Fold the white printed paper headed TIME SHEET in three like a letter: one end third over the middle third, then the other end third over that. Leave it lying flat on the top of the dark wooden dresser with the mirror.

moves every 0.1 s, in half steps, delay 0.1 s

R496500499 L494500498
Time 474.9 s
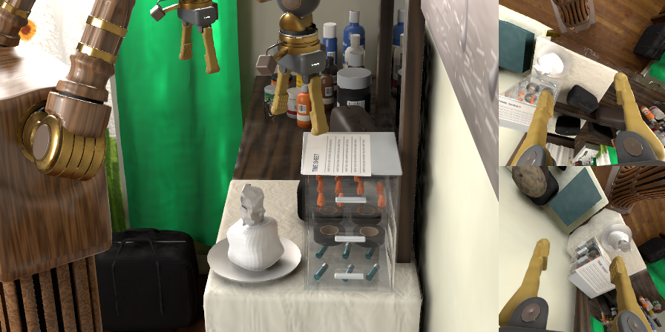C525 R517631578500600501444499583100e442567600 L468638678500600501445500583100e389570680

R497500498
R496506502498500503500 L497498498
R496516507497502508500e543520504
R495530516496504514500e550522500
R496542524493504517500e559524494
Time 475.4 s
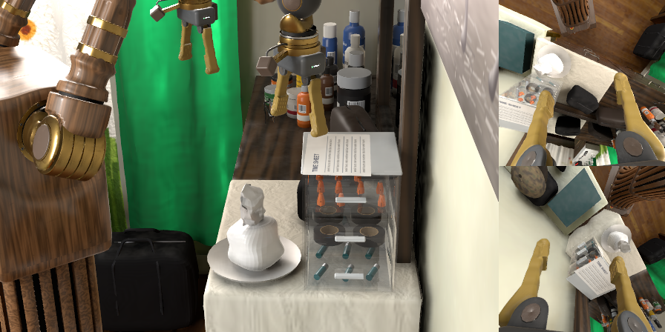C525 R517633579497600500445499583100e443568599 L468638678500600500445500583100e389570680

R496554531490506522500e567530493
R495562540486506524500e573534491
R493568548484508525500e580540488
R491570554482508524500e584544486
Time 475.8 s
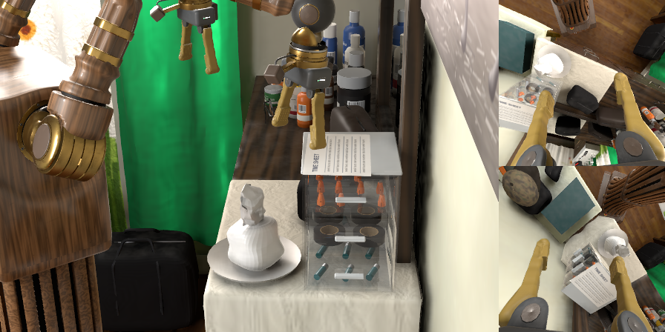C525 R517642585484598494448497585100e449569597 L468638678500600500445500583100e389570680

R494570561480508520500e588548483
R495566566480508516500e591554481
R499560571482508510500e591558481
R501550575483510503500e590562480
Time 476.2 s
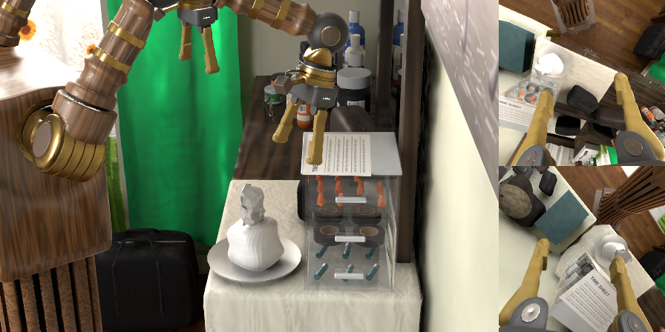C525 R516656597471594482452502588100e459574592 L468638678500600500445500583100e389570680

R506540578486512496500e586566478
R512528580490516486500e584568478
R518516579494520480500e578570480
R523504575499526476500e573570481
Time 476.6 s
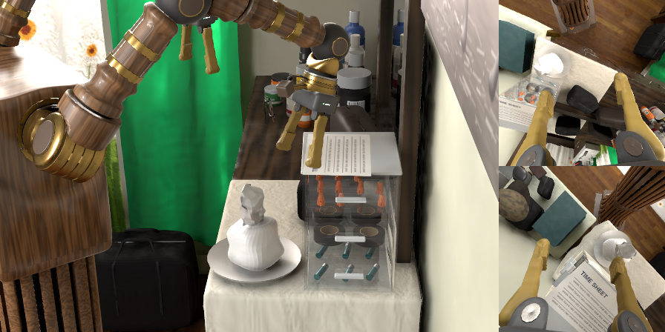C525 R519661611474594477459511591100e468580585 L468638678500600500445500583100e389570680

R528492571506530473500e568570485
R530480563510534473500e562568486
R533472555513536473500e556566491
R535466545515538474500e549562494
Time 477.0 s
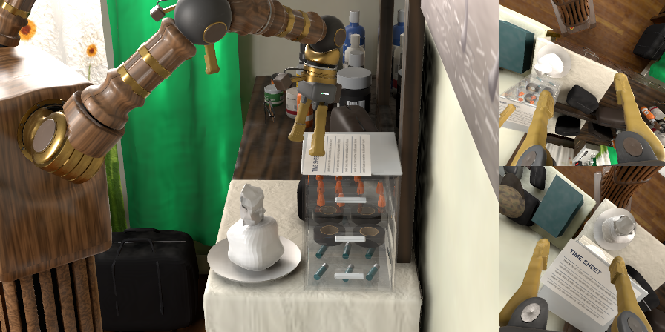C525 R523660621484597483475513596100e476586577 L468638678500600500445500583100e389570680

R536464533516540475500e546558499
R534462525517538478500e540552505
R530464517517534482500e533546512
R523470508513528487500e527540520
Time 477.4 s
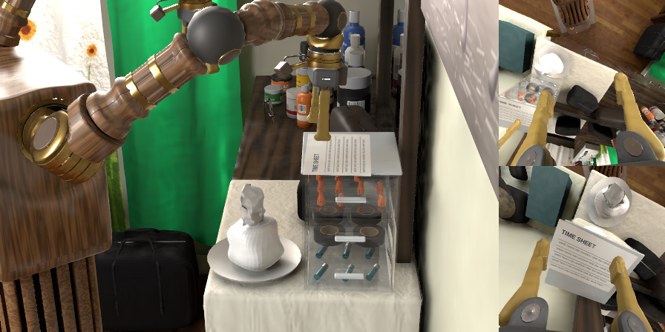C525 R531653628496600495501505600100e480592570 L468638678500600500445500583100e389570680

R517476504508520491500e522536524
R509484501506514494500
hold
hold
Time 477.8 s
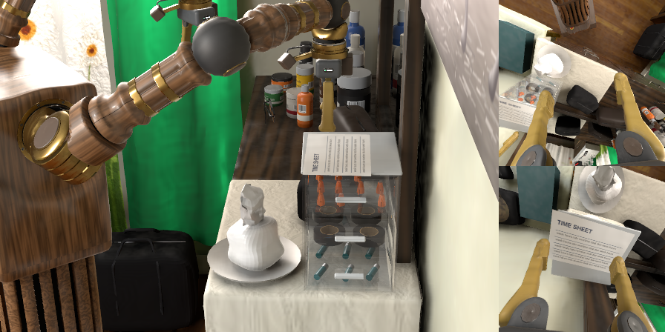C525 R534650629499600500511500599100e481594568 L468637678500600500445500583100e389570680

hold
hold
hold
R494498494
R492496495
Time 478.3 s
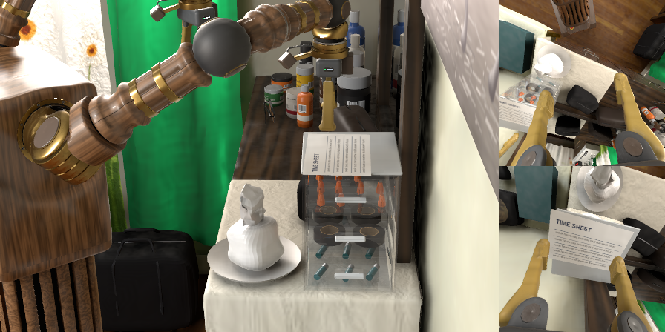C525 R534650629499600500511500599100e481594568 L468638678500600500445500583100e389570680

hold
hold
hold
hold
R494520494501500498460
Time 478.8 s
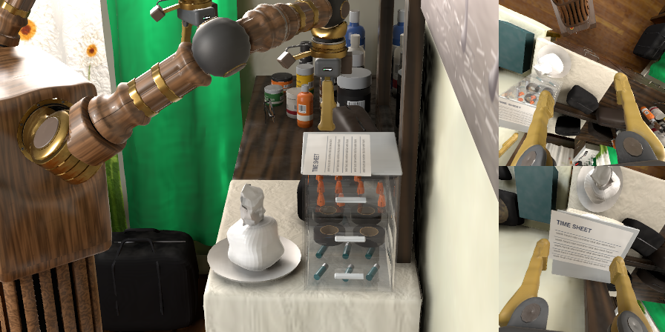C525 R533650629499600500511500599100e481593568 L468638678500600500445500583100e389570680

R492542495499500497460
R490564493499502497460
R489574495500502500462
R491572496500502500500
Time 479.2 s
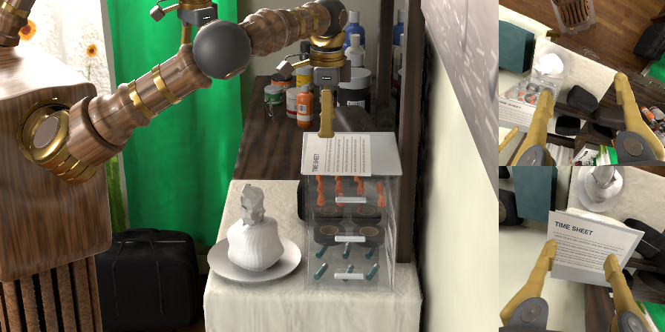C525 R532659629500600500511500599051e482595566 L468638678500600500445500583100e389570680

R492562495
R494546494e524538533
R496534495
R495520497
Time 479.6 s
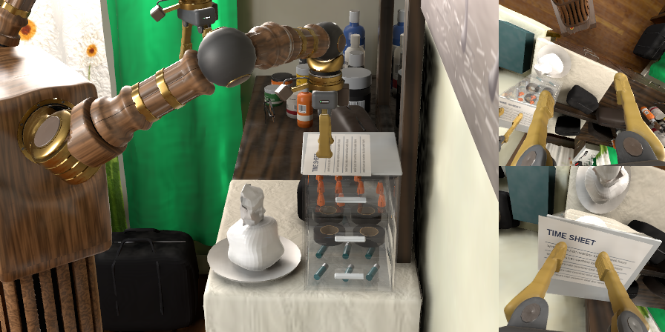C525 R532668628500600500512500599050e484598566 L468638678500600500445500583100e389570680

hold
hold
hold
R496498495
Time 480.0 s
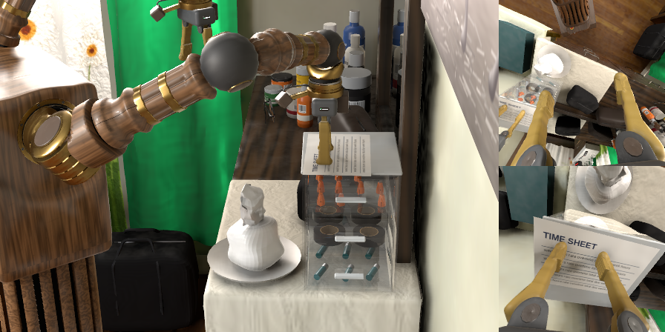C525 R532670629500600500512500599050e484599566 L468638678500600500445500583100e389570680

hold
hold
hold
R495502497
R497508498
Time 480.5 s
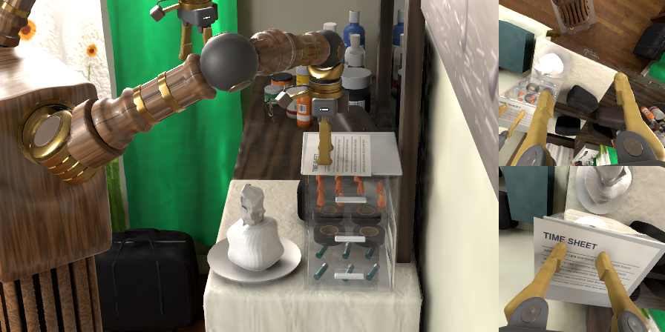C525 R532670629500600500512500599050e484599565 L468638678500600500445500583100e389570680

R498512496
R495498497 L496500499
hold
hold
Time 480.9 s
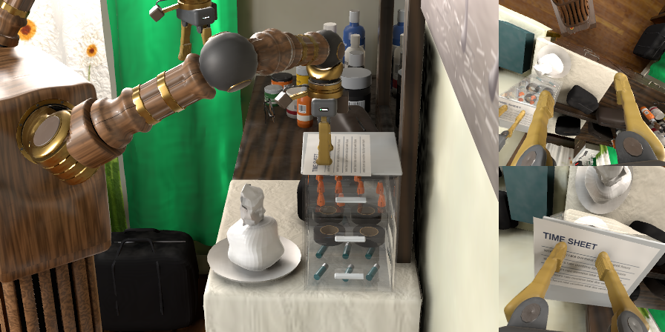C525 R532670629500600500512500599050e484599566 L468638678500600500445500583100e389570680

hold
hold
L495498497
R498500496
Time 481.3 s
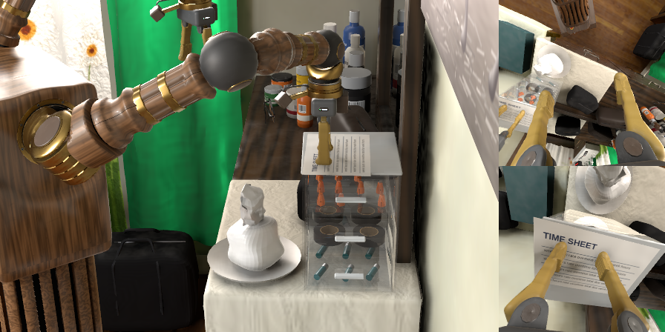C525 R532670629500600500512500599050e484599566 L468638678500600500445500583100e389570680

R498502496
R499504494501496498500
R499504494500484500500
R502504494500470500500
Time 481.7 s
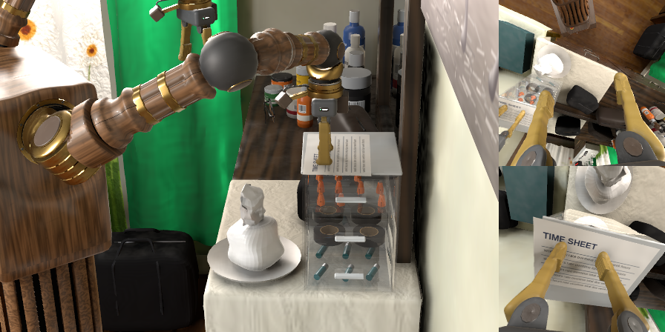C525 R532670629500600500507500600050e484599565 L468638678500600500445500583100e389570680

R504504493500454500500
R504504493500440500500
R505504492500426500500
R507504493500418500500e524540533
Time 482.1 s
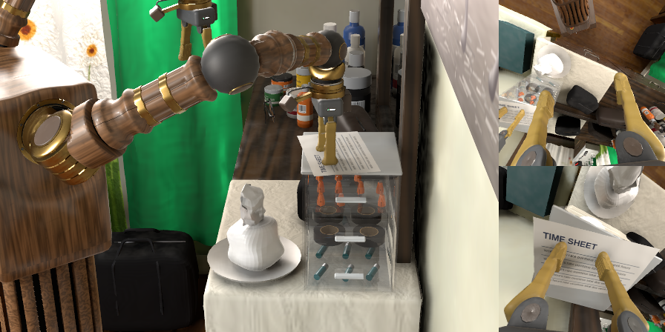C525 R533670628500600500478500598050e485600565 L468638678500600500445500583100e389570680

R510504492500414500500e524542533
R510504492500412500500e523540534
R508504491498412499500e519536536
R508504491498412499500
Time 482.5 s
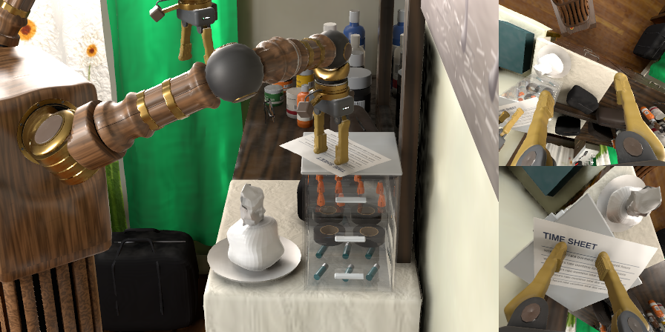C525 R535670628500600500430500571050e486604564 L468638678500600500445500583100e389570680

R508504491498412499500
R508504491500414500500
R507504490500420500500
R505504492498430499500
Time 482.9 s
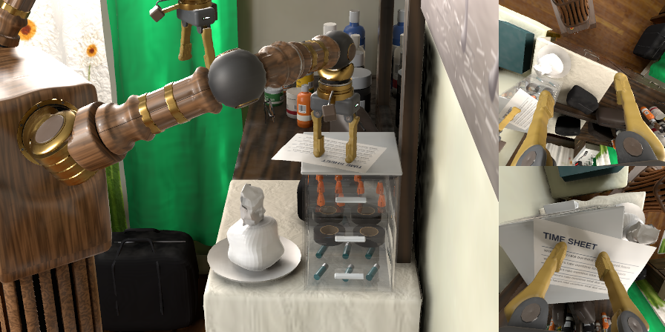C525 R537670627500600501407500536050e487606564 L468638678500600500445500583100e389570680

R504504493498444499500
R502504494498458499500
R499504494498474499500
hold
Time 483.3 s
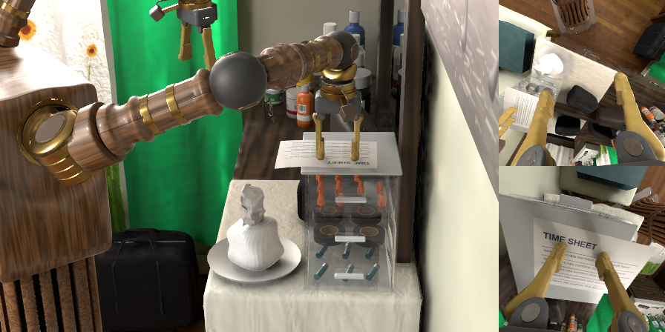C525 R538670627500600500400500508050e488607564 L468638678500600500445500583100e389570680

R497504493
hold
hold
R488478497499500497494e509510534
R474454500500500493500e502496523
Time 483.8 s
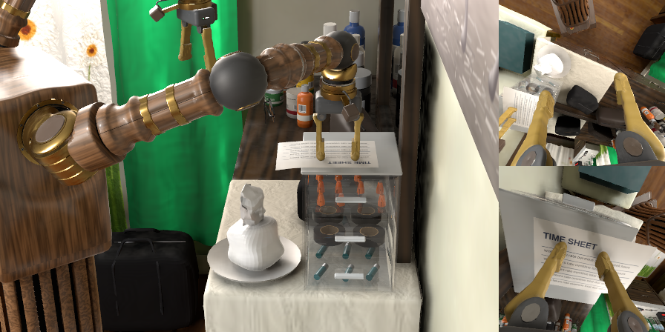C525 R538670627500600500400500507050e488607564 L468638678500600500445500583100e389570680

R443448510498500477500
R413462519496500459500
R389480527496500445500
R382492530496498437500e472446517
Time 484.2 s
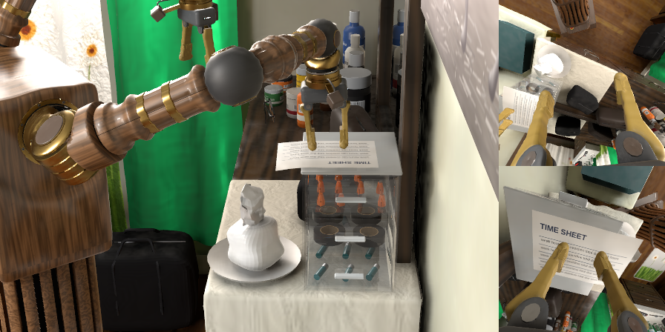C525 R527663630520598498402520507044e483599559 L468638678500600500445500583100e389570680

R385504530495498432500e474446547
R397516526495500425500e478448581
R429538518495500417500e487462618
R466554509496500416500e499490643
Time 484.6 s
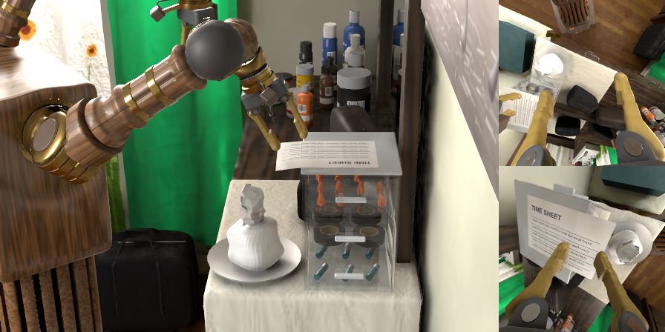C525 R510665634559580495420560505044e477589566 L468638678500600500445500583100e389570680

R518556502498498430500
R559544498499498447500
R573528495500498467500
R562518493
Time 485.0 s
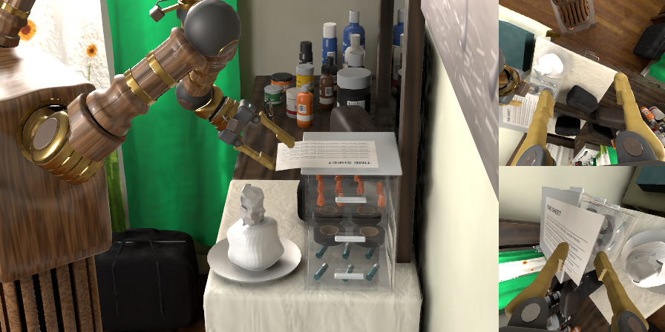C525 R517674635583555495445584503044e479591582 L468638678500600500445500583100e389570680

R538508494
hold
hold
hold
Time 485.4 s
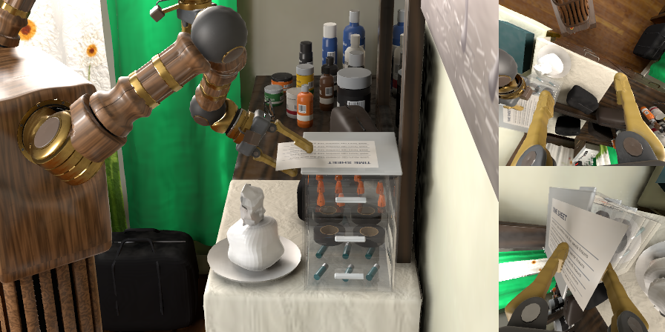C525 R522675634585553495447585503044e480592581 L468638678500600500445500583100e389570680

hold
R497498498500500500488
hold
hold
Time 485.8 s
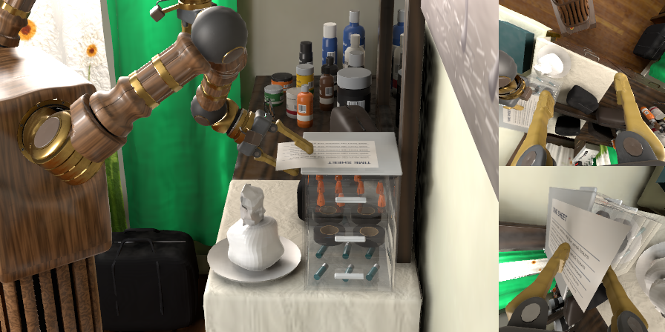C525 R522674634585552495448585503033e480592581 L468638678500600500445500583100e389570680

hold
R497502498501502503500
R494500498502502516500
R491498499502502533500
R488496497503500554500e510508449
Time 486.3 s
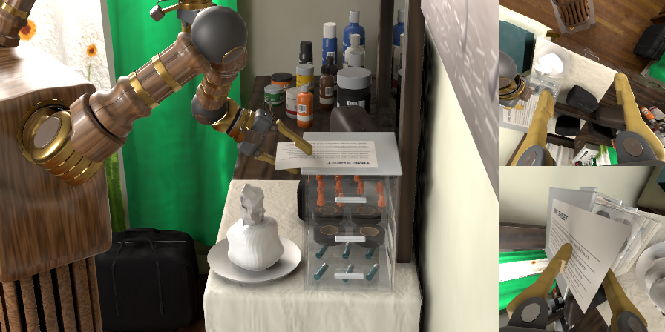C525 R522674634581558494442581504033e479591579 L468638678500600500445500583100e389570680

R485494497504500570500e514516439
R485492497507500581500e519528443
R487490498508500586497e525540459
R490488501509498588508e533554479
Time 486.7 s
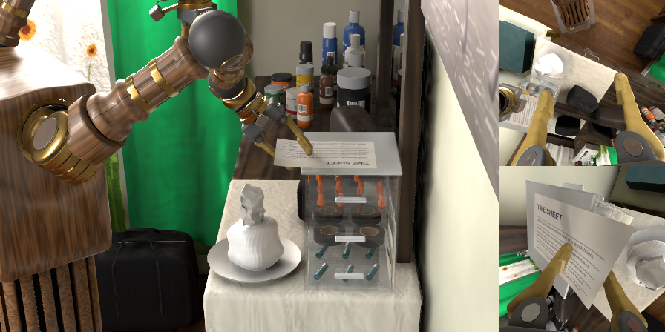C525 R520673634556583495418556506033e480593566 L468638678500600500445500583100e389570680

R496488499508498586510e538562504
R506488499507498581500e543568529
R516488498507500574490
R524494497506500557500
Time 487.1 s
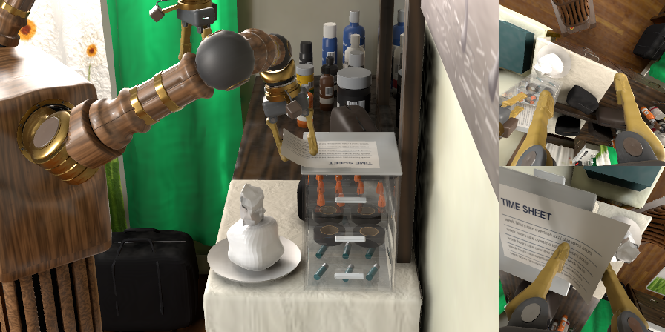C525 R521670634507600499400507507041e485601564 L468638678500600500445500583100e389569680

R530498494505500537500
R533504493
R533508493502500501500
R528512494498500492500
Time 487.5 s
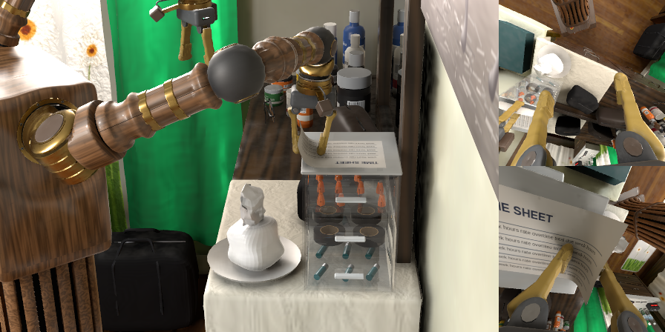C525 R527669634492600501401492506031e487605567 L468638678500600500445500583100e389569680

R520514494499500487500
R512514493
hold
hold
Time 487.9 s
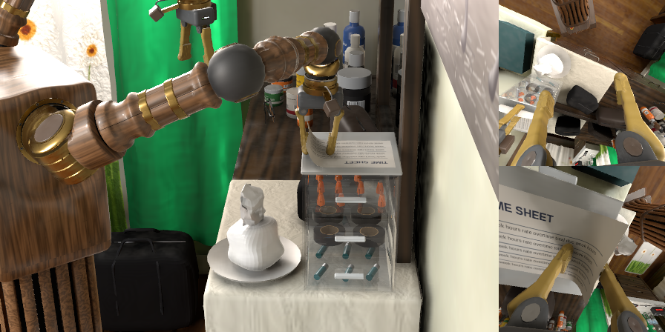C525 R529670634498600501400498506030e487604567 L468638678500600500445500583100e389569680

hold
hold
R499512494499500502490
R499512494499500502490
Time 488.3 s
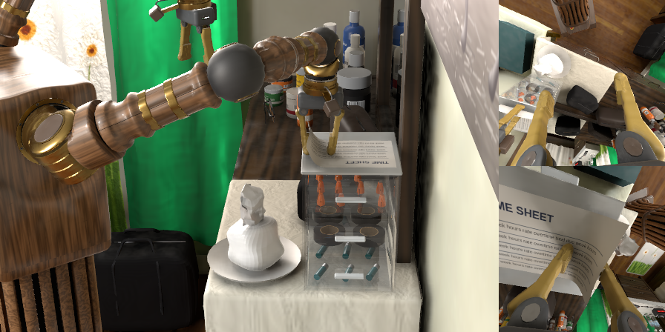C525 R530670634498600501400498506030e487604567 L468638678500600500445500583100e389569680

R499512494499500502490
R496510495499500502490
R494510494499500502490
R494508494499500502494
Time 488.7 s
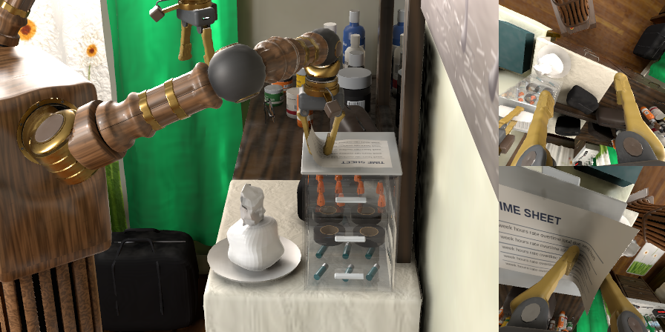C525 R530670634499600501400499506007e487604567 L468638678500600500445500583100e389569680

R494508494499500502495
hold
hold
hold
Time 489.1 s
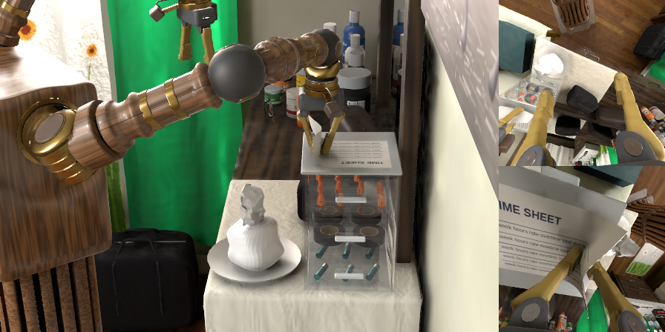C525 R530671634498600501400498506002e487604567 L468638678500600500445500583100e389569680

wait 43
R496504495499504502500
R499504494500518500500
R503502495498538499500
R506500494498562499500
